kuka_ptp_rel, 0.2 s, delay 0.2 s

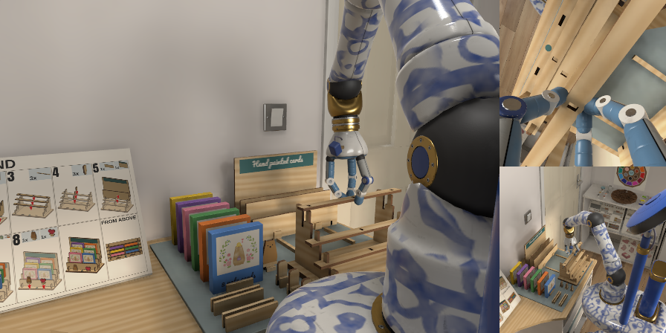R joints 25 32 -6 98 0 57 -31, 449 -232 162, -13 0 -99, 99 3 -13, 13, tips 0 -26 147, 4 6 144, -8 6 143. Torso joints 586. Base. Camera -114 326 382, 86 -47 -19, -48 -88 -1

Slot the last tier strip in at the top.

PTP_REL {A1 -0.01, A2 0.37, A3 0.02, A4 0.11, A5 0.03, A6 -0.49, A7 0.02}
GRIP(0.0)
